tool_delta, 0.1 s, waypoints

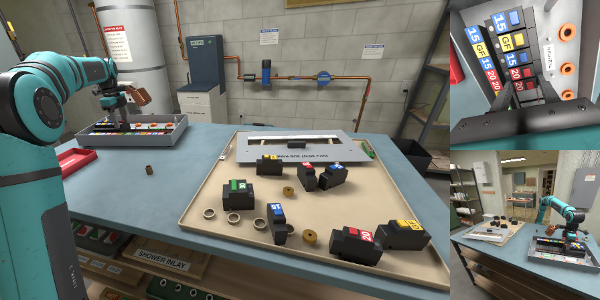R -482 311 855, 0 100 0, 11 0 99, 53. Base. Camera 1268, -3 49 87, 100 6 0

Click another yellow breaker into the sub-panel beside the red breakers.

R499500489500500498501 B500501500
